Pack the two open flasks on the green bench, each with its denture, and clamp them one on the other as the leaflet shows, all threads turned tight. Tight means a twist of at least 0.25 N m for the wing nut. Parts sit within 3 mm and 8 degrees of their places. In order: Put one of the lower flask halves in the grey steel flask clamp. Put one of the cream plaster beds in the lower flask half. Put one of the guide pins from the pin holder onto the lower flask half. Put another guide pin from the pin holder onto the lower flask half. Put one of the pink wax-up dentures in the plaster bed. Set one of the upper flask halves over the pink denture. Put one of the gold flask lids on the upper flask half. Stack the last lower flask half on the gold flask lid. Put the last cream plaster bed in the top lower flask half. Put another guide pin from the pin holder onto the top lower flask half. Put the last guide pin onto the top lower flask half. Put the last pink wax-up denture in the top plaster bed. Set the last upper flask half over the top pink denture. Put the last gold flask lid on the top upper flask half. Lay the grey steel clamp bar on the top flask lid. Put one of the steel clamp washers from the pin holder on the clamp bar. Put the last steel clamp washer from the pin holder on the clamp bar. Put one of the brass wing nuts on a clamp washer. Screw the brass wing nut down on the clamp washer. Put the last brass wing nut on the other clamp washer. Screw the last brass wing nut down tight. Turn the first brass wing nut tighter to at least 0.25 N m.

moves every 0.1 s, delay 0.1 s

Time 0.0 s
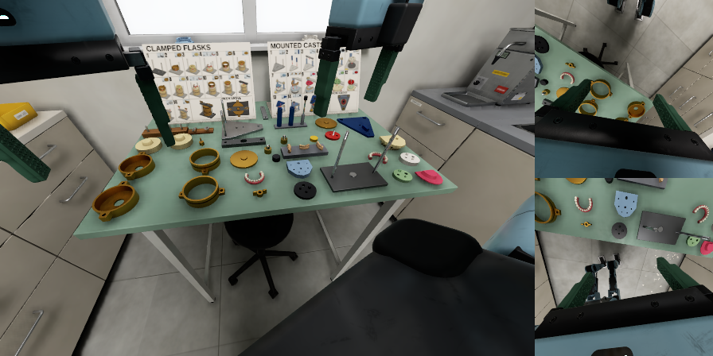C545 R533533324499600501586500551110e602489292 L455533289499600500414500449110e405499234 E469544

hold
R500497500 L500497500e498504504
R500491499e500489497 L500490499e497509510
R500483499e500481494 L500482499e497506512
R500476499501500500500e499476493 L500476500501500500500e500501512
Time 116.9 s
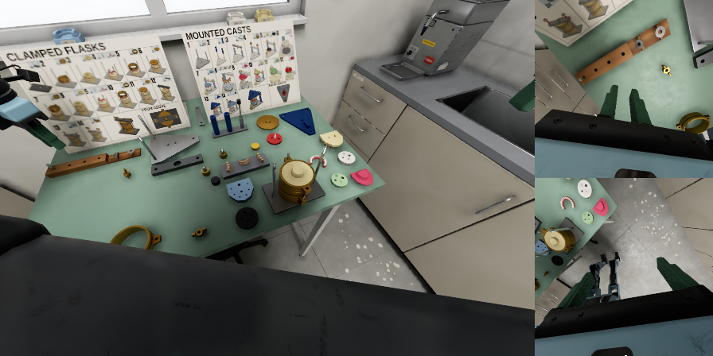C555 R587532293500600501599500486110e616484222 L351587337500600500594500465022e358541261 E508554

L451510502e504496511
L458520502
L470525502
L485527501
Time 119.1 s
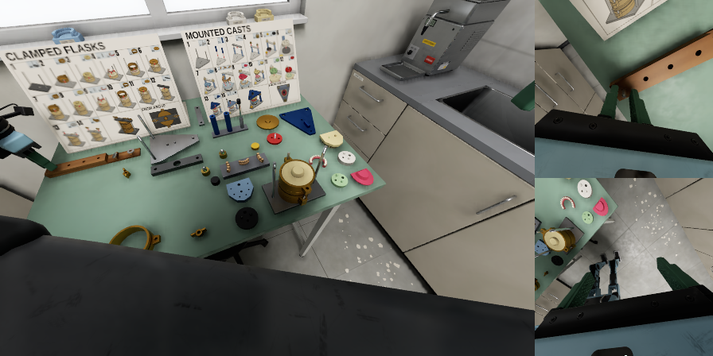C555 R587531292500600501599500486110e616484222 L329610337501600500594499465006e362546268 E508554

hold
hold
hold
L501484500
L503469500
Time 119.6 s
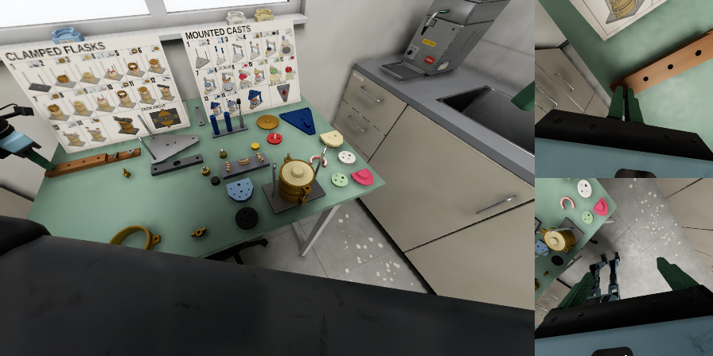C555 R587531292500600501599500486110e616484222 L329610337501600500594499465006e361545268 E508554

L513464498
L525467496
L537476494500500501500
L546486493
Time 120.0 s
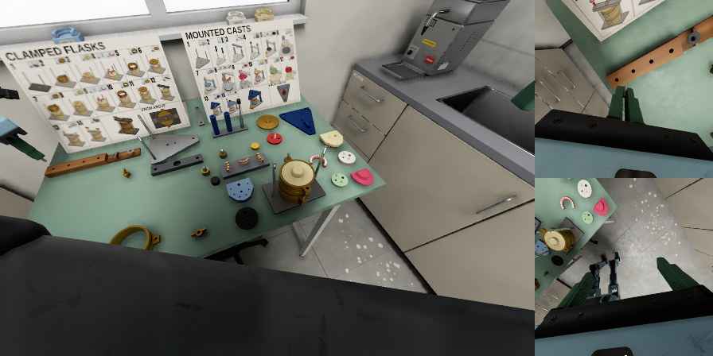C555 R587531292500600501599500486110e616484222 L337595336501600501594500465006e358542261 E508554

L551490492
L552491492
L552492492
L553492492
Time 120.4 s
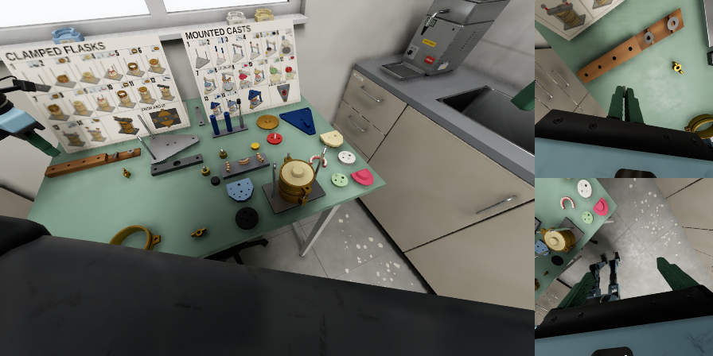C555 R587531292500600501599500486110e616484222 L356591333500600501594501465006e356542256 E508554

L553492492
L553492492
L553492492e502495508
L552492492e504492512
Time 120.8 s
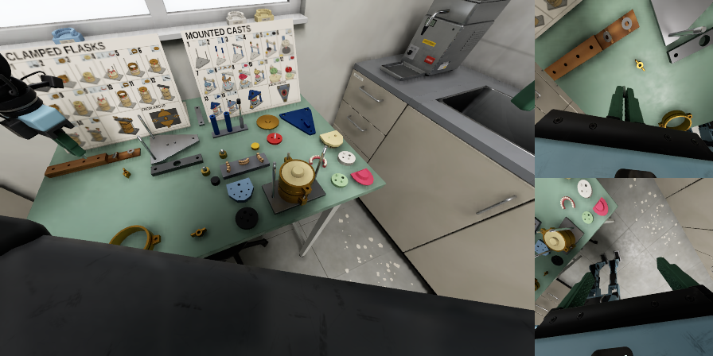C555 R587531292500600501599500486110e616484222 L382587329500600501594501465006e357541257 E508554

L553491493
L552492492500499499500
L552491492
L552491492
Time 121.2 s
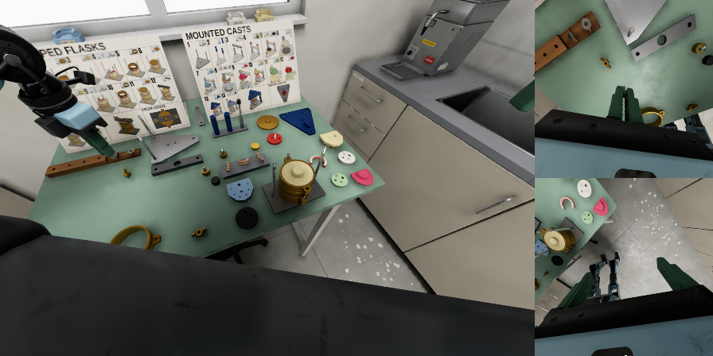C555 R587532293500600501599500486110e616484222 L404583326500600501594500466006e360539265 E508554

L553492492e515488527
L552492492
L551490492
L552490492
